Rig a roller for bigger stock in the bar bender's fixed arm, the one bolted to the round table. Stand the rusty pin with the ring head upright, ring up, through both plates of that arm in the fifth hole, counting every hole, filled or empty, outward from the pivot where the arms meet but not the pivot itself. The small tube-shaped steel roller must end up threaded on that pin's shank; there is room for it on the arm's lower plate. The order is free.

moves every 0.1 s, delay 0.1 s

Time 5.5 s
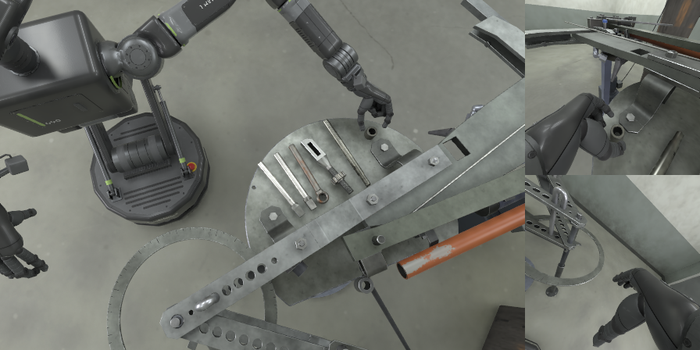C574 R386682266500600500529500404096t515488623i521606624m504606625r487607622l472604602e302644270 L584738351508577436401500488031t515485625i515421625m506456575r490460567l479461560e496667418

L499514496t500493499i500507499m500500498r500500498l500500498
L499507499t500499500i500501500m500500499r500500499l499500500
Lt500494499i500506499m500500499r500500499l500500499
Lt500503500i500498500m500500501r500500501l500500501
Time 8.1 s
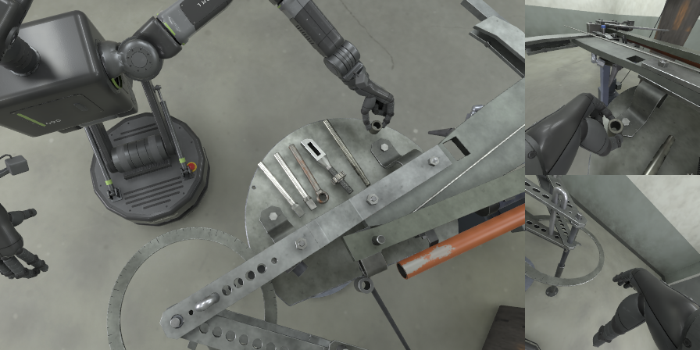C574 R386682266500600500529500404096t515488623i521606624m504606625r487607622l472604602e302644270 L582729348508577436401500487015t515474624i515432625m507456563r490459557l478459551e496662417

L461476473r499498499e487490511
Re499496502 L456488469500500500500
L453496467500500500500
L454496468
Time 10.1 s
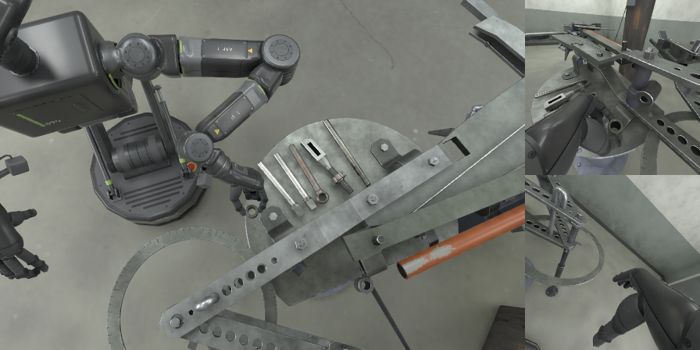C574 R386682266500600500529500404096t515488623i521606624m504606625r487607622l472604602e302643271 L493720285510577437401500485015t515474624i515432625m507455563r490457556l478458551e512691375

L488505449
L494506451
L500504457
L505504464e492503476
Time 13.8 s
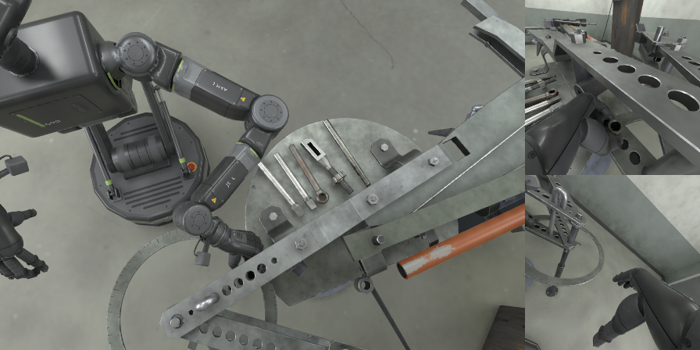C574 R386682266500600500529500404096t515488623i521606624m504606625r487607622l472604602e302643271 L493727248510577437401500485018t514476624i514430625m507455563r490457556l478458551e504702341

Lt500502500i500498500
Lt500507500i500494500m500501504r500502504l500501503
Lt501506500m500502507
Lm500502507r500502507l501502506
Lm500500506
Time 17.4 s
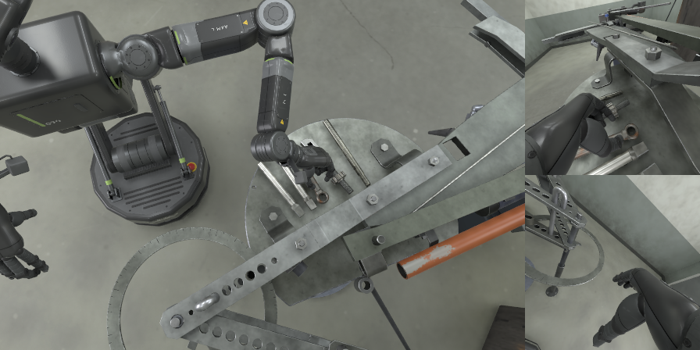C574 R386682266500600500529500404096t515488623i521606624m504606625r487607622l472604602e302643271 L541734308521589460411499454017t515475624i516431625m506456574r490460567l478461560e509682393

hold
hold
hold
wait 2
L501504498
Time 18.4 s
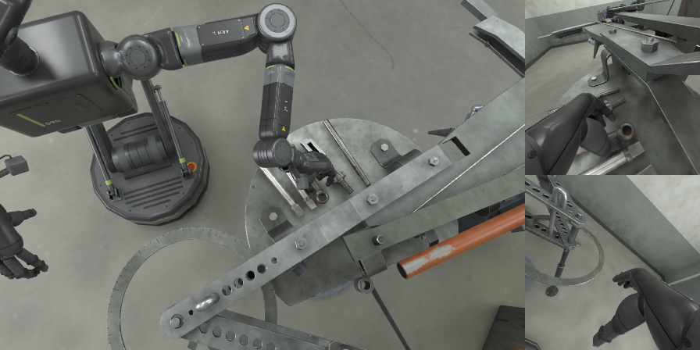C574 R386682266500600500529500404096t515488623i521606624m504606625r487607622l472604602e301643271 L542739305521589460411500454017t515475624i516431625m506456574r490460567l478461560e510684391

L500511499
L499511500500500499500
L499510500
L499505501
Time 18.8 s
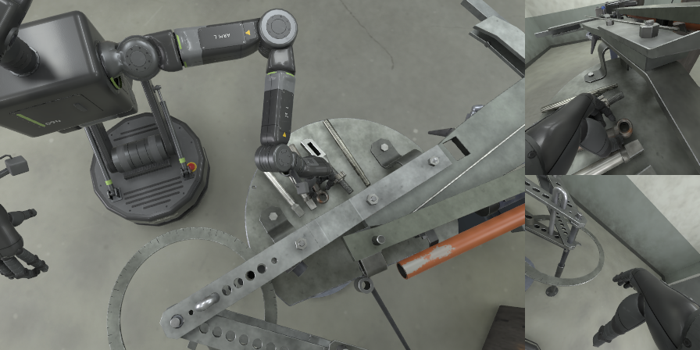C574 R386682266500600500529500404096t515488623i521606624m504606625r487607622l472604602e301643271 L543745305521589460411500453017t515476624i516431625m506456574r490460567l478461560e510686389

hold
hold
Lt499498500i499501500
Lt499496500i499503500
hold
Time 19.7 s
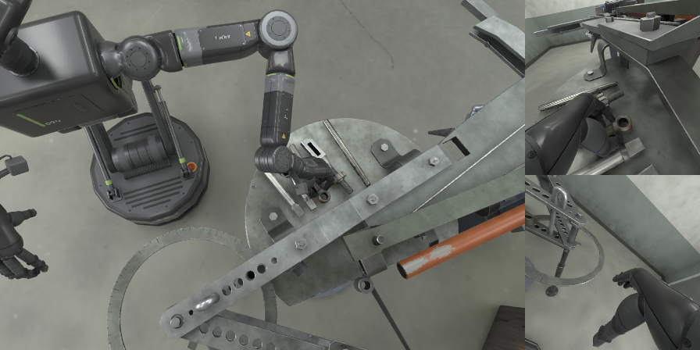C574 R386682266500600500529500404096t515488623i521606624m504606625r487607622l472604602e301643271 L543746305521589460411500454014t515474624i515435625m506457574r490460567l478461560e510686389

Lt500499500i499500500
Lt500494499i500504499m500500499r500500499l501500499
Lt501487497i502511496m500500497r500500497l501500497
Lt500489498i501510497
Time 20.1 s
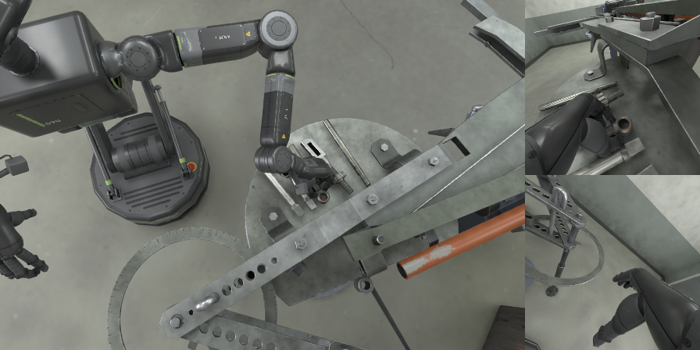C574 R386682266500600500530500404096t515488623i521606624m504606625r487607622l472604602e302643271 L543746305521589460411500454012t515474624i515437625m506456574r490460566l479461560e510686389

Lt500493498i501507498m500500497r500500497l501500497
Lt500492498m500500497r500500497
Lm500500497r500500497l501500498
Li501508498m500500497r500500497l500500498
L499498501t500491498m500500497r500500497l500500498
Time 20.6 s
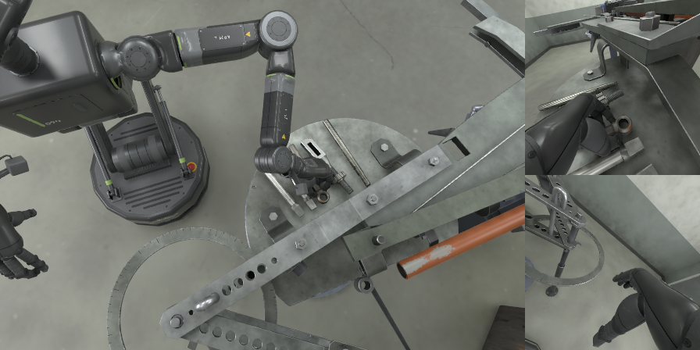C574 R386682266500600500529500404096t515488623i521606624m504606625r487607622l472604602e301643271 L543746305521589460411500454010t515472624i515438625m507456569r490460562l479461556e510686389

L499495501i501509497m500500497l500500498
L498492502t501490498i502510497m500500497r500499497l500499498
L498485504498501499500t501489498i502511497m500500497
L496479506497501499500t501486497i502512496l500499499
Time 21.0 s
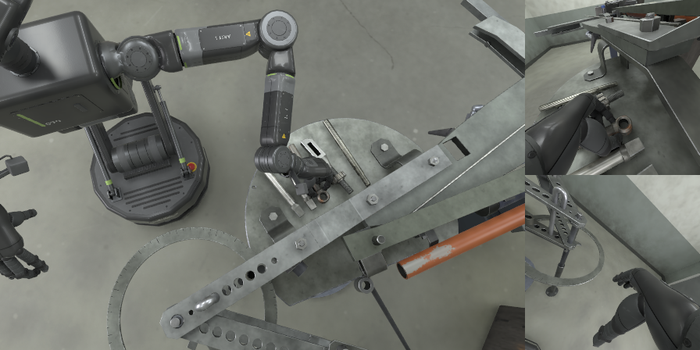C574 R386682266500600500529500404096t515488623i521606624m504606625r487607622l472604602e301643271 L543746305521589460411500454010t515472624i515438625m507456565r490460558l479460553e510686389

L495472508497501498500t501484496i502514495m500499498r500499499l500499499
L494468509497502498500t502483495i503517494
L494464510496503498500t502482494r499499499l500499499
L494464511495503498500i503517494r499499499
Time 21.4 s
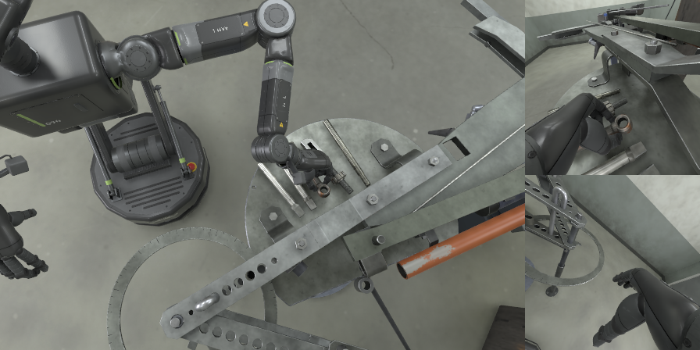C574 R386682266500600500529500404096t515488623i521606624m504606625r487607622l472604602e301643271 L542736308523587456411500455009t515471624i516439625m507455563r490459557l478459551e509681395

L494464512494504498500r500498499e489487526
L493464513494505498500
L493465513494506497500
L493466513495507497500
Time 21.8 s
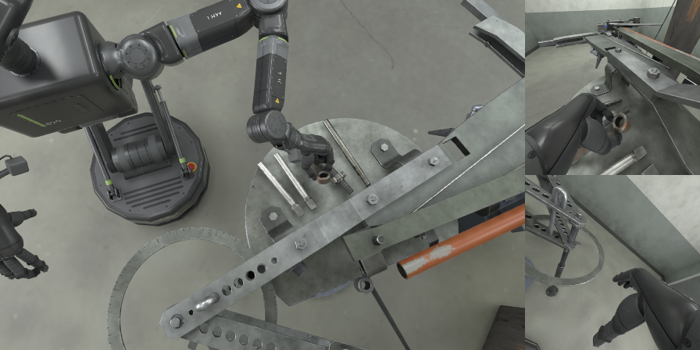C574 R386682266500600500529500404096t515488623i521606624m504606625r487607622l472604602e301644271 L539722312522583448408499460008t515470624i516439625m507455563r490457556l478458551e505675405

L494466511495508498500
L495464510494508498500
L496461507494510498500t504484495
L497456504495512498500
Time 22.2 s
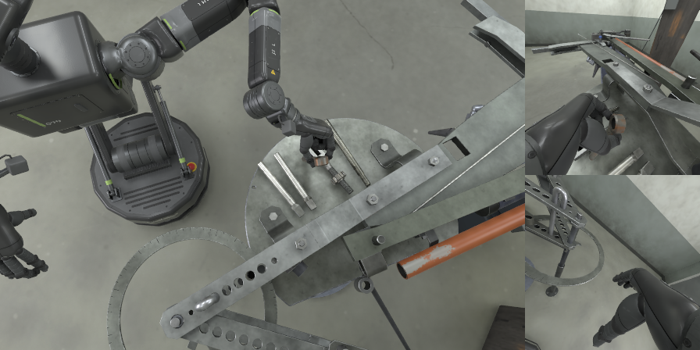C574 R386682266500600500529500404096t515488623i521606624m504606625r487607622l472604602e301644271 L537708316519577440405500470008t514470624i517439625m507455563r490457556l478458551e498670416

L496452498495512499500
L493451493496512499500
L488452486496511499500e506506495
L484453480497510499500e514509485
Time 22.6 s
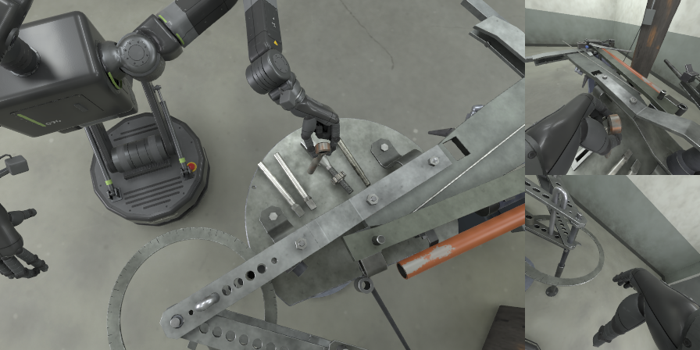C574 R386682266500600500529500404096t515488623i521606624m504606625r487607622l472604602e301644271 L535690315509573432401500486008t515470624i517439625m507455563r490457556l478458551e494668422

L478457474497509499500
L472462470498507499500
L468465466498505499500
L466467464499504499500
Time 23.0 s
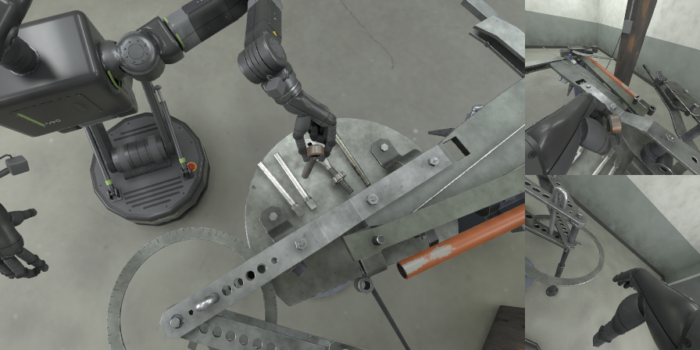C574 R386682266500600500529500404096t515488623i521606624m504606625r487607622l472604602e301644271 L527673306501570429400501499007t515469624i517440625m507455563r490457556l478458551e501672412

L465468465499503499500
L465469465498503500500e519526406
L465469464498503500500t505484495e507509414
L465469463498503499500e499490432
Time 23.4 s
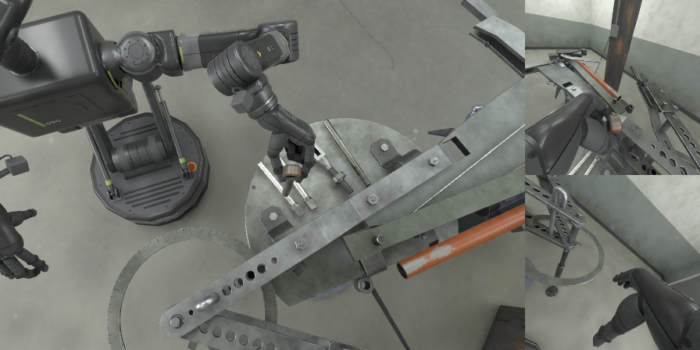C574 R386682266500600500529500404096t515488623i521606624m504606625r487607622l472604602e301643271 L513661291498569428400501504006t515469623i517440625m507455563r490457556l478458551e512684378

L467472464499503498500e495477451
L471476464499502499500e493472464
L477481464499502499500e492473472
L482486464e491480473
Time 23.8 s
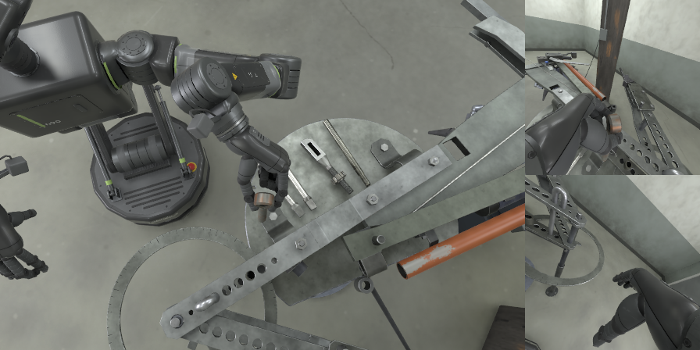C574 R386682266500600500529500404096t515488623i521606624m504606625r487607622l472604602e301643271 L500651276496568427400503508006t517469623i517440625m507455563r490457556l478458551e510676355

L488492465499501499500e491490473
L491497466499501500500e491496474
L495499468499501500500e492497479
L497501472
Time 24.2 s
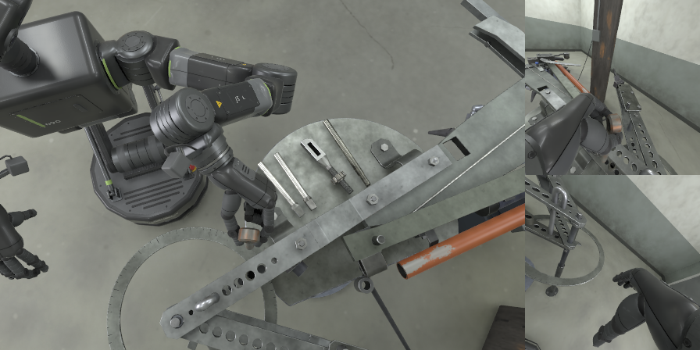C574 R386682266500600500529500404096t515488623i521606624m504606625r487607622l472604602e302643271 L495648261495568427401503510006t517469623i517440625m507455563r490457556l478458551e506670344

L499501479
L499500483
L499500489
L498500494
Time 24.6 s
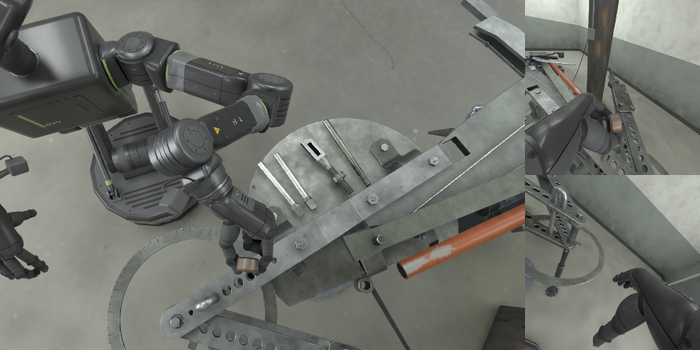C574 R386682266500600500529500404096t515488623i521606624m504606625r487607622l472604602e302643271 L494649250495567426401503510006t517469623i517440625m507455563r490457556l478458551e504670338

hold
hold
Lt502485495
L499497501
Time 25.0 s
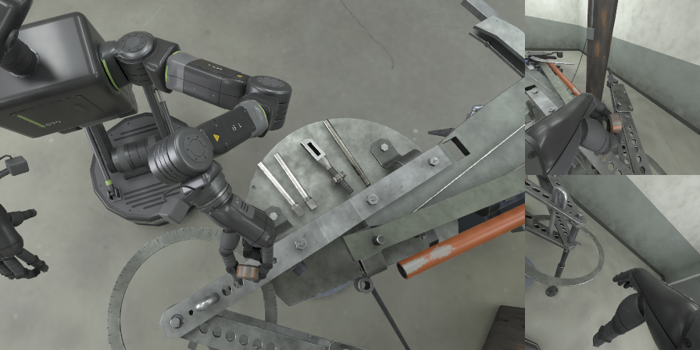C574 R386682266500600500529500404096t515488623i521606624m504606625r487607622l472604602e302643271 L494650248495567426401503510006t517469623i517440625m507455563r490457556l478458551e503670336

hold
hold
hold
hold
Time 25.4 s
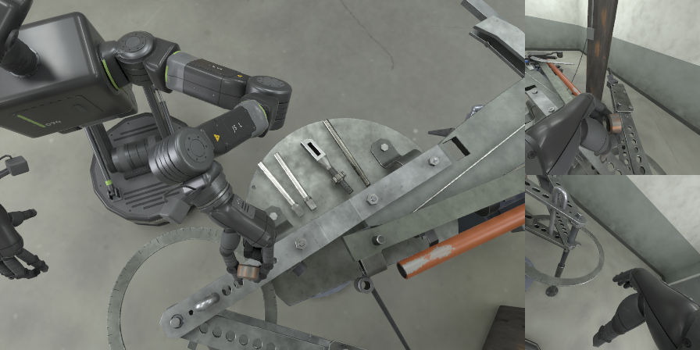C574 R386682266500600500529500404096t515488623i521606624m504606625r487607622l472604602e302643271 L494650248495567426401503510006t517469623i517440625m507455563r490457556l478458551e503671336

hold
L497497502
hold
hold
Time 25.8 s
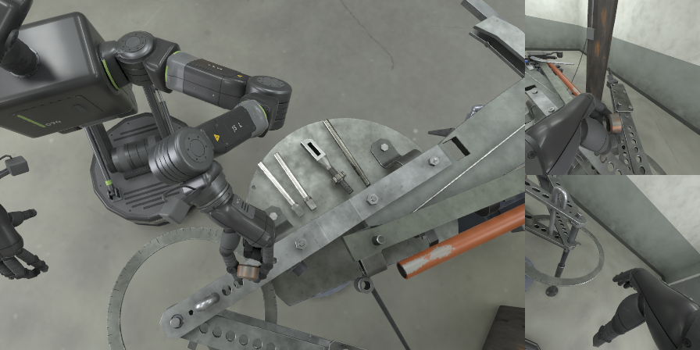C574 R386682266500600500529500404096t515488623i521606624m504606625r487607622l472604602e302643271 L494650248495567426401503510006t517469623i517440625m507455563r490457556l478458551e503671336

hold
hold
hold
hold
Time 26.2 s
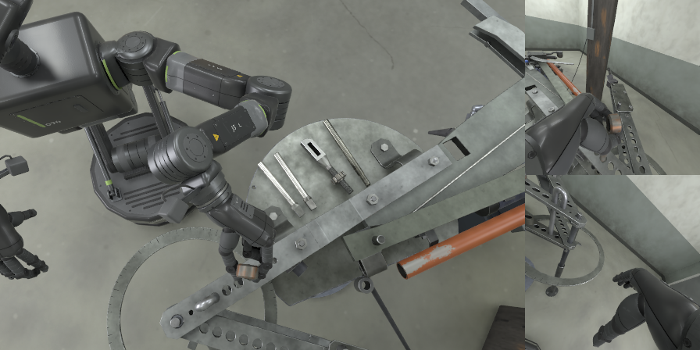C574 R386682266500600500529500404096t515488623i521606624m504606625r487607622l472604602e302643271 L494649248495567426401503510006t517469623i517440625m507455563r490457556l478458551e503670336

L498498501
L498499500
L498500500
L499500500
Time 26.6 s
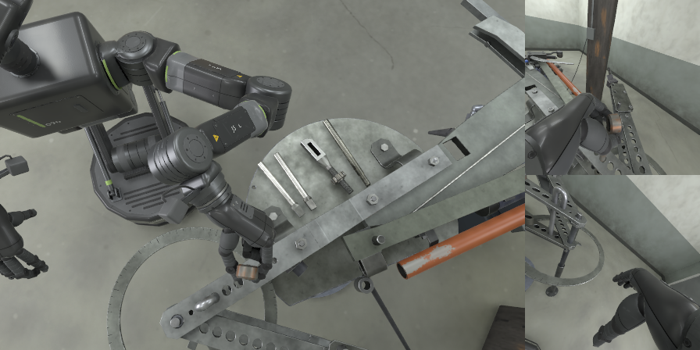C574 R386682266500600500529500404096t515488623i521606624m504606625r487607622l472604602e302643271 L494650248495567426401503510006t517469623i517440625m507455563r490457556l478458551e503671336

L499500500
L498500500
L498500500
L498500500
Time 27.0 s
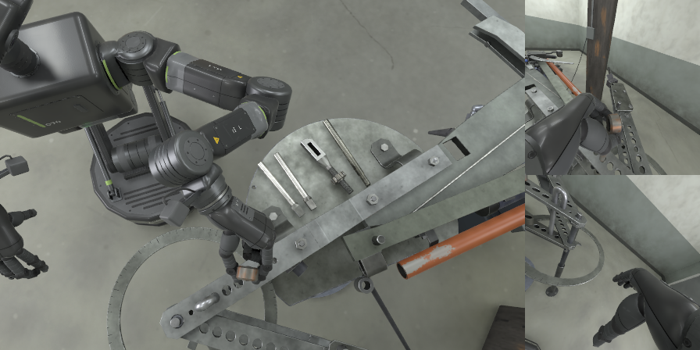C574 R386682266500600500529500404096t515488623i521606624m504606625r487607622l472604602e302643271 L494651248495567426401503510006t517469623i517440625m507455563r490457556l478458551e503671336

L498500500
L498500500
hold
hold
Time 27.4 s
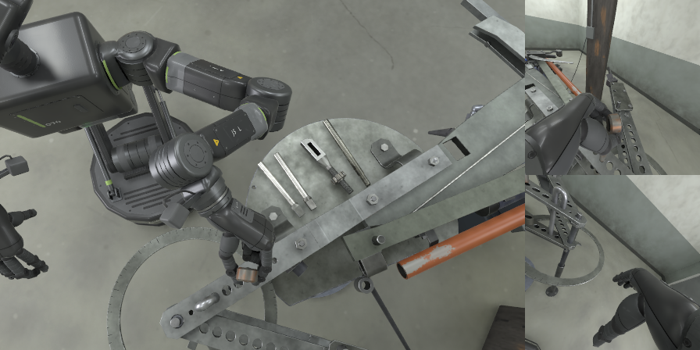C574 R386682266500600500529500404096t515488623i521606624m504606625r487607622l472604602e302643271 L494652247495567426401503510006t517469623i517440625m507455563r490457556l478458551e503672336

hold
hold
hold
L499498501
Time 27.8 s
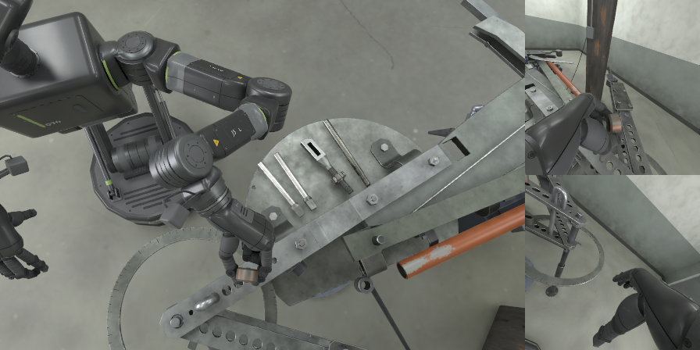C574 R386682266500600500529500404096t515488623i521606624m504606625r487607622l472604602e302643271 L494652247495567426401503510006t517469623i517440625m507455563r490457556l478458551e503672336

hold
L499499501
hold
hold
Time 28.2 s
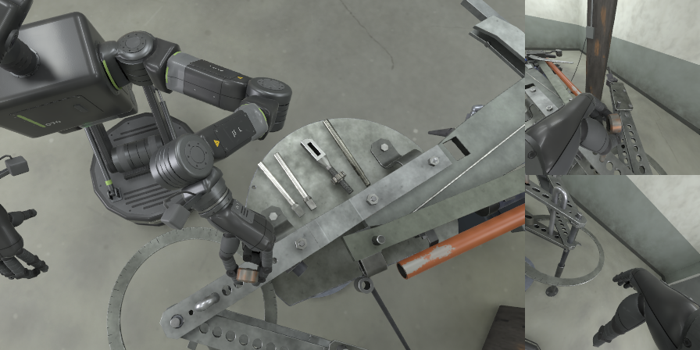C574 R386682266500600500529500404096t515488623i521606624m504606625r487607622l472604602e302643271 L494653247495567426401503510006t517469623i517440625m507455563r490457556l478458551e503672336

L498498501
L498500501
L499501501
L499502502
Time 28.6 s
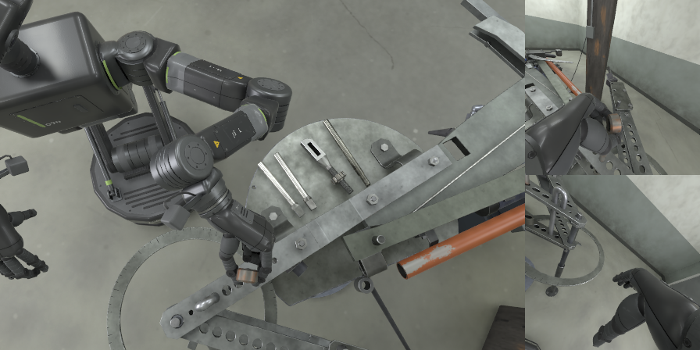C574 R386682266500600500529500404096t515488623i521606624m504606625r487607622l472604602e302643271 L494653247495567426401503510006t517469623i517440625m507455563r490457556l478458551e503672336

L499501502
L498500501
L498498501
hold
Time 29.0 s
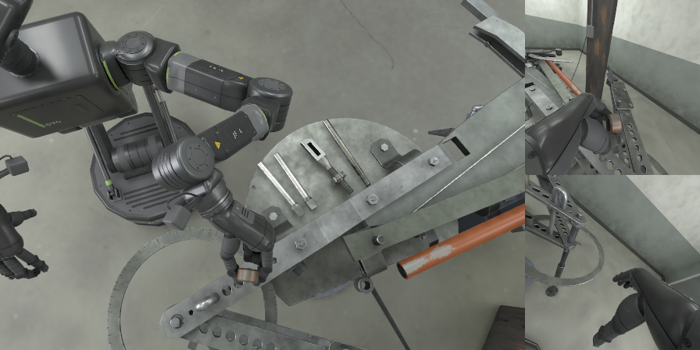C574 R386682266500600500529500404096t515488623i521606624m504606625r487607622l472604602e302643271 L494655247495567426401503510006t517469623i517440625m507455563r490457556l478458551e504673337

hold
L498505501
L498513501
L499520500501500499500
L499522500
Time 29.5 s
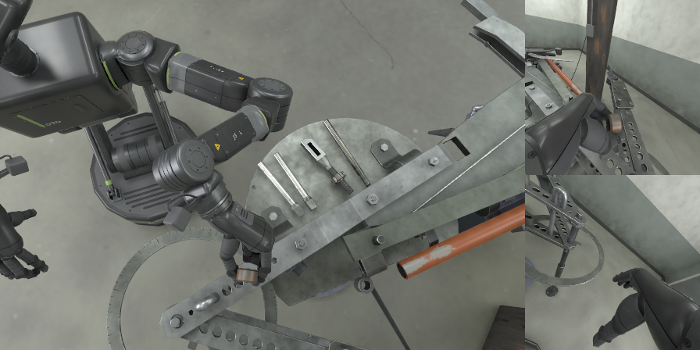C574 R386682266500600500529500404096t515488623i521606624m504606625r487607622l472604602e302643271 L494657247495567426401503510006t517469623i517440625m507455563r490457556l478458551e504675337

L498528501e505513510
L498534502e506515513
L498535501e505516512
L499535501e504516511
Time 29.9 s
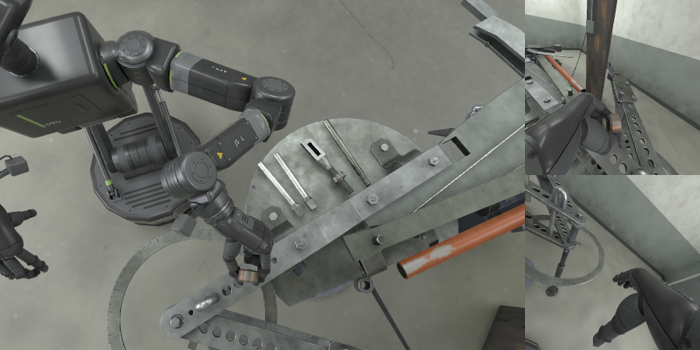C574 R386682266500600500529500404096t515488623i521606624m504606625r487607622l472604602e302643271 L494670247495567426401504510006t517469623i517440625m507455563r490457556l478458551e506680341

L499527501e503512509
L499518501e502508506
L498507501
hold
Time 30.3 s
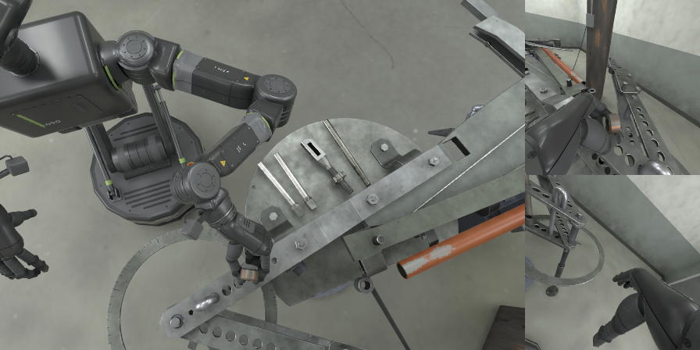C574 R386682266500600500529500404096t515488623i521606624m504606625r487607622l472604602e302643271 L494682247495568427401504510005t517468623i517441624m507455563r490457556l478458551e508686345

L498497502
hold
hold
L499497501
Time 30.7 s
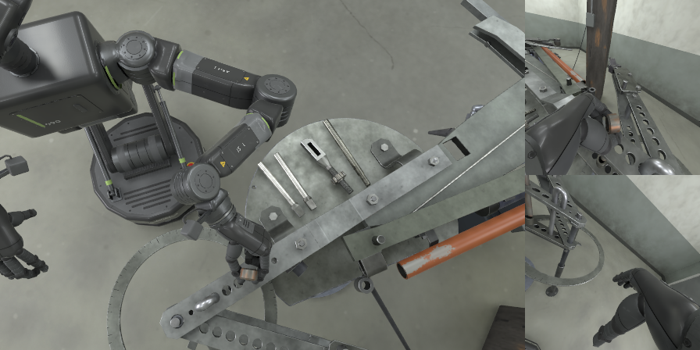C574 R386682266500600500529500404096t515488623i521606624m504606625r487607622l472604602e302643271 L494683247495568426401504510005t517468623i517441624m507455563r490457556l478458551e508686345

hold
hold
L499497501501500500500
L499497500502500500500
L499497500503500500500
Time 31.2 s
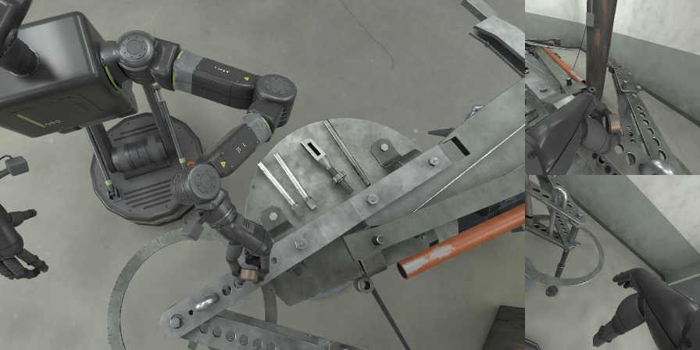C574 R386682266500600500529500404096t515488623i521606624m504606625r487607622l472604602e302643271 L494683247495568427401504510005t517468623i517441624m507455563r490457556l478458551e508686345

L498497500503500500500
L498497500503500500500
L499497500
L499497500501500499500
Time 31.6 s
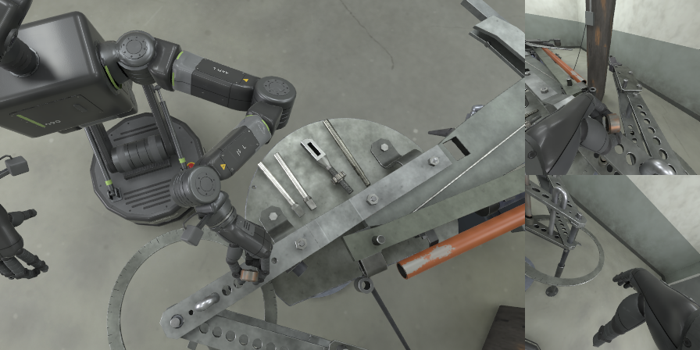C574 R386682266500600500529500404096t515488623i521606624m504606625r487607622l472604602e302643271 L494683246495571430401503510005t517468623i517441624m507455563r490457556l478458551e507685343

hold
hold
hold
hold
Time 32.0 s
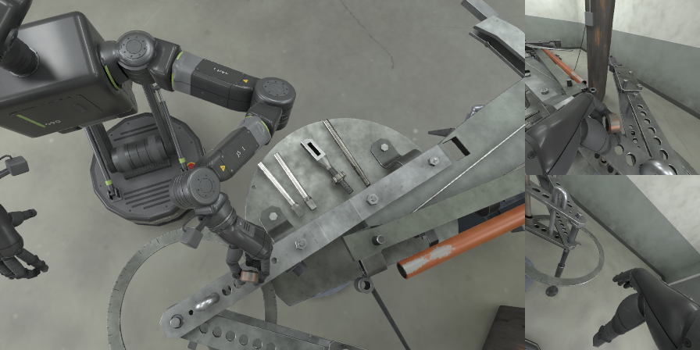C574 R386682266500600500529500404096t515488623i521606624m504606625r487607622l472604602e302643271 L494683246495572430401504510005t517468623i517441624m507455563r490457556l478458551e507685343

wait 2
L499500502
L499502502499500501500
L499503502
L498502501
L498502501
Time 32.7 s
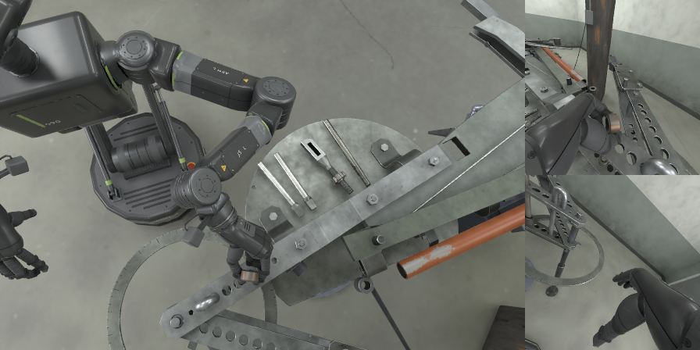C574 R386682266500600500529500404096t515488623i521606624m504606625r487607622l472604602e302643271 L494685246495571430401503510005t517468623i517441624m507455563r490457556l478458551e507686344

L498502501
hold
L499499501
hold
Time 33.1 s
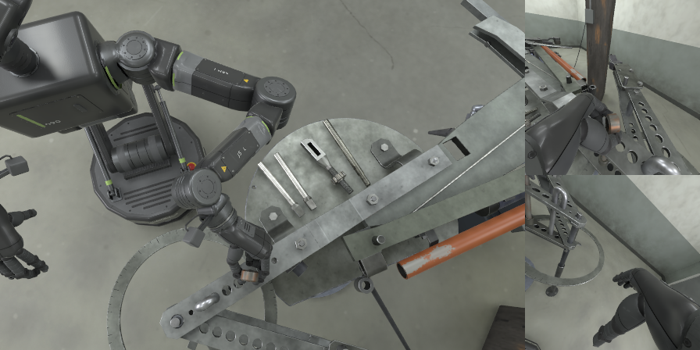C574 R386682266500600500529500404096t515488623i521606624m504606625r487607622l472604602e302643271 L494686246495571430401503510005t517468623i517441624m507455563r490457556l478458551e507687344

hold
L499501501
L498506501
L498509501
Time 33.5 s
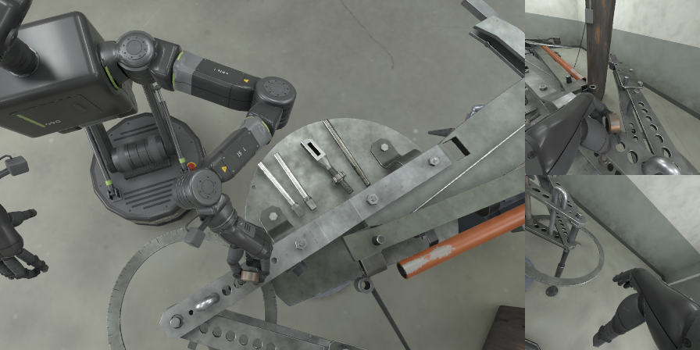C574 R386682266500600500529500404096t515488623i521606624m504606625r487607622l472604602e302643271 L494687246495571430401503510005t517468623i517441624m507455563r490457556l478458551e507687344

L498507501
L499503502
hold
L499497501
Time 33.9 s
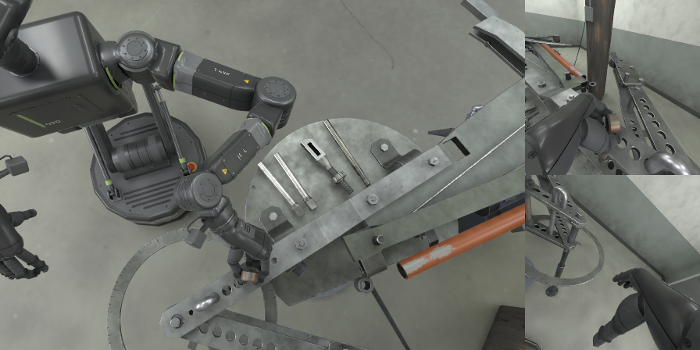C574 R386682266500600500529500404096t515488623i521606624m504606625r487607622l472604602e302643271 L494691246495571430401503510005t517468623i517441624m507455563r490457556l478458551e507689345

hold
hold
hold
hold
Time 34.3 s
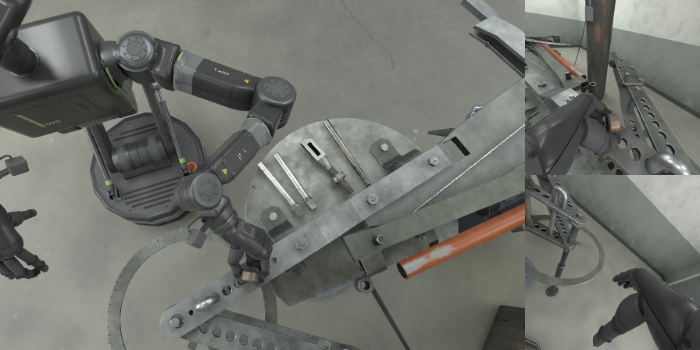C574 R386682266500600500529500404096t515488623i521606624m504606625r487607622l472604602e302643271 L494691246495571430401503510005t517468623i517441624m507455563r490457556l478458551e507689345

L498499501t502493498i501508497
Lt501500500i500501500
L499499501t500501500i500499500
Lt500501500i500499500
